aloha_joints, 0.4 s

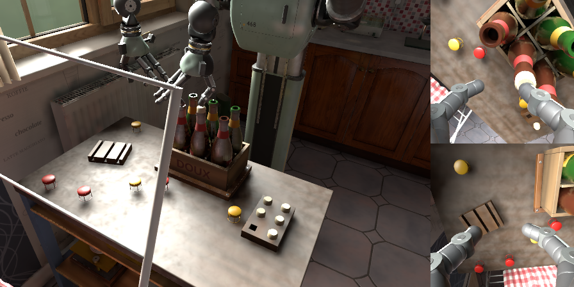R joints 129 52 -127 114 -74 20 56, 480 -297 271, 0 5 -100, -1 100 5, 45, tips 0 -32 145, 23 103 129, 0 31 146, -23 102 129. L joints 117 4 -110 91 -66 22 135, 527 -56 281, 9 -8 -99, -72 69 -12, 39, tips 0 28 144, 23 -99 133, 0 -28 147, -23 -101 131. Torso joints 732. Base. Camera 1217 378 702, -73 -37 -57, -48 87 5
[2.048, 0.071, -1.920, 1.591, -1.153, 0.380, 2.360, 0.31, 0.000, 0.028, 0.144, 0.023, -0.099, 0.133, 0.000, -0.028, 0.147, -0.023, -0.101, 0.131, 2.249, 0.912, -2.210, 1.986, -1.300, 0.358, 0.984, 0.36, 0.000, -0.032, 0.145, 0.023, 0.103, 0.129, 0.000, 0.031, 0.146, -0.023, 0.102, 0.129, 0.732, 0.000, 0.000, 0.000]

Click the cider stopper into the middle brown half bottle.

[2.061, 0.112, -1.913, 1.615, -1.164, 0.378, 2.357, 0.36, 0.000, 0.035, 0.147, 0.023, -0.102, 0.129, 0.000, -0.029, 0.146, -0.023, -0.103, 0.129, 2.253, 0.913, -2.208, 1.993, -1.303, 0.359, 0.990, 0.36, 0.000, -0.033, 0.145, 0.023, 0.103, 0.129, 0.000, 0.031, 0.146, -0.023, 0.102, 0.129, 0.732, 0.000, 0.000, 0.000]
